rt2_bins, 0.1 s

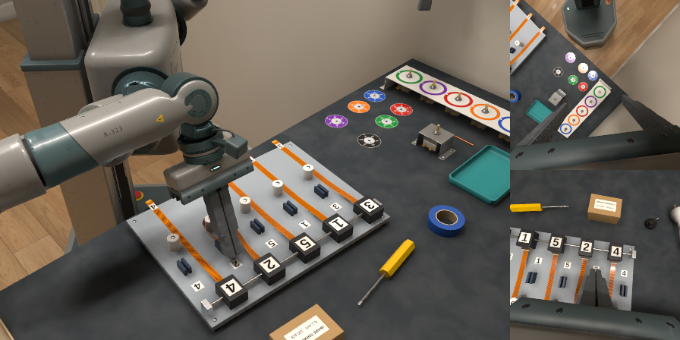R 249 -541 44, 20 -28 -94, -82 -57 0, 1. L 641 -41 257, 0 0 -100, 0 100 0, 128. Camera 278 -1165 738, 1 76 -65, 100 -3 -2

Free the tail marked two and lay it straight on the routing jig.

0 127 128 133 128 128 128 255 128 128 128 128 128 128 0
